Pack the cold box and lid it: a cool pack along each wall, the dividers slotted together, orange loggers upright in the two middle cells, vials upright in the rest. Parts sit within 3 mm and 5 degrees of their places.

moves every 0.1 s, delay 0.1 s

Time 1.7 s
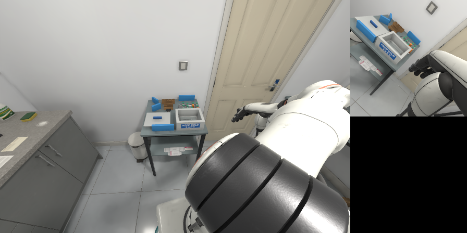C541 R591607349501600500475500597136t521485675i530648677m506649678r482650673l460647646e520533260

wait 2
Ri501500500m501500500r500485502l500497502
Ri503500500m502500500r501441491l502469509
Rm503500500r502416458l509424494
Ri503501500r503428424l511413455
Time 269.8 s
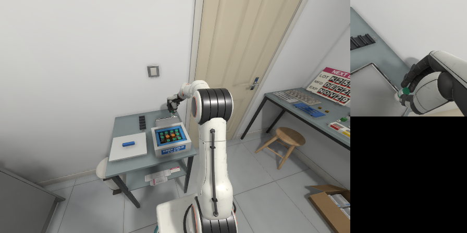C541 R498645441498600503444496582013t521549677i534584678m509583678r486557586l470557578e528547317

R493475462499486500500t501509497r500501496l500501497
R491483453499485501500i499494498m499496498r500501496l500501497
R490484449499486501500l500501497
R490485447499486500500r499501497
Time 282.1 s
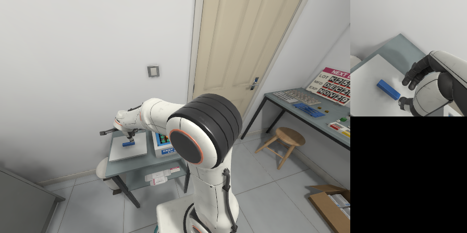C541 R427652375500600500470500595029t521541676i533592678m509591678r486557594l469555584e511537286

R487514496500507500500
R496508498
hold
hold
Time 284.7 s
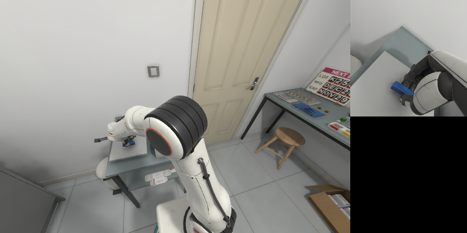C541 R423665374500600500476500597012t521550676i534583678m508583677r486558584l470558576e502540291

R501498500
hold
R501492500m500486494r500502498l500501498
R501481499
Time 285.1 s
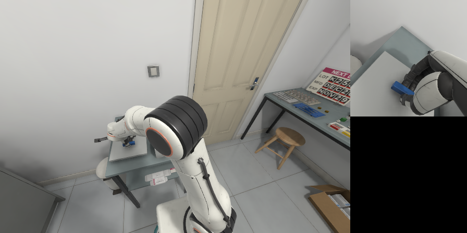C541 R423665374500600500476500597012t521550676i533583678m508583677r486558581l469559574e503540291

R501468499
R501457499r499502499
R506452499
R515452500
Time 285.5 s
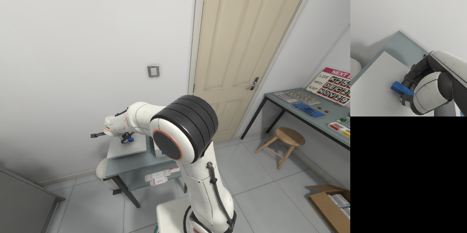C541 R423653374500600500476500597012t521550676i533583678m509583678r486560579l469560572e507538287

R529462500
R543476500
R551487499
R553491499
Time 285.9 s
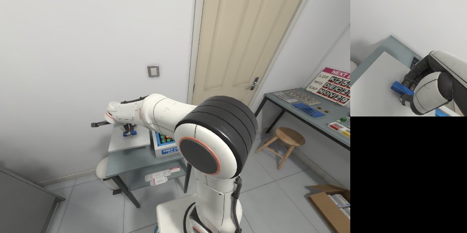C541 R437637374500600500476500597012t521550676i533583678m509583678r485561579l469560572e523533277

R553492499500499499500
R553492500
R554492500
R553493500
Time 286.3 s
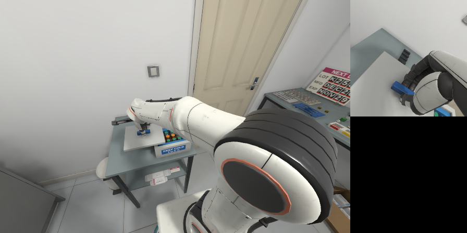C541 R457634374500600500475499597012t521550676i533583678m509583678r485561579l469560572e532532268

R552493499500500499500
R553492500
R553492500
R553492500500500499500
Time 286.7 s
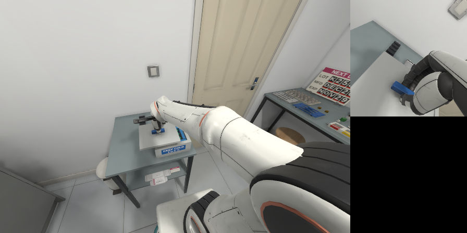C541 R483631374500600501475499597012t521550676i533583678m509583678r485561579l469560572e539534252

R550495500
R546501500500499499500
R535509500
R520516500500500498500
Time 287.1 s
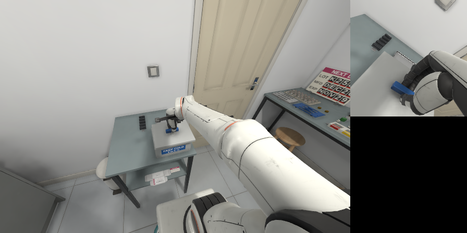C541 R501630373500600501474499597012t521550676i533583678m509583678r485561579l469560572e537535246

R508515500
R502507500
hold
hold
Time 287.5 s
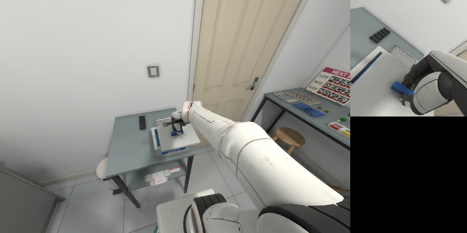C541 R507636373501600501474499597012t521550676i533583678m509583678r485561579l469560572e535535246

hold
hold
R500500500
hold
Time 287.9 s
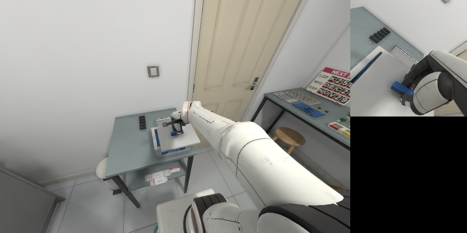C541 R506636373501600501474499596012t521550676i533583678m509583678r485561579l469560572e535535246

hold
R500499500
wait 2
R493500505
R486502511500500501500
